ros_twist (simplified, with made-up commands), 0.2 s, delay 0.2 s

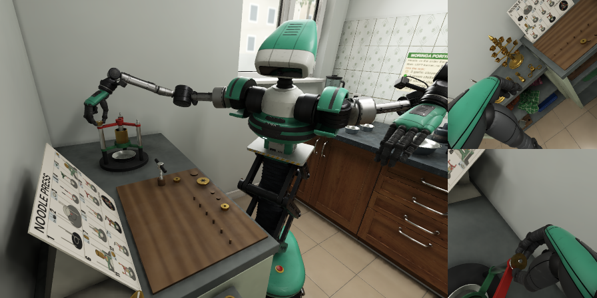R 517 -655 232, 0 0 -100, 100 -5 0, 21, tips 15 29 124, 24 67 125, 6 65 125, -10 41 63, -21 39 57. L 322 411 321, 1 0 -100, -87 50 -1, 96, tips 15 12 123, 21 -106 124, 4 -106 125, -13 -107 122, -28 -104 102. Base. Camera 1003 339 539, -77 -51 -39, -57 82 5

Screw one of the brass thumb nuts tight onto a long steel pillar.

right_twist: {linear: {x: 0.001, y: 0.003, z: -0.005}, angular: {x: 0.00, y: -0.03, z: -1.97}}
right_gripper: {position: 0.006}
right_thumb: {thumb_x: 0.000, thumb_y: -0.010, thumb_z: 0.003}
right_index: {index_x: 0.000, index_y: 0.000, index_z: 0.000}
right_middle: {middle_x: -0.002, middle_y: 0.002, middle_z: 0.005}
right_ring: {ring_x: 0.000, ring_y: 0.000, ring_z: -0.006}
right_little: {little_x: -0.002, little_y: 0.000, little_z: -0.007}
left_twist: {linear: {x: 0.000, y: 0.000, z: 0.000}, angular: {x: 0.00, y: 0.00, z: 0.00}}
left_gripper: {position: 0.096}
left_thumb: {thumb_x: 0.000, thumb_y: 0.000, thumb_z: 0.000}
left_index: {index_x: 0.000, index_y: 0.000, index_z: 0.000}
left_middle: {middle_x: 0.000, middle_y: 0.000, middle_z: 0.000}
left_ring: {ring_x: 0.000, ring_y: 0.000, ring_z: 0.000}
left_little: {little_x: 0.000, little_y: 0.000, little_z: 0.000}
cmd_vel: {linear: {x: 0.000, y: 0.000}, angular: {z: 0.00}}
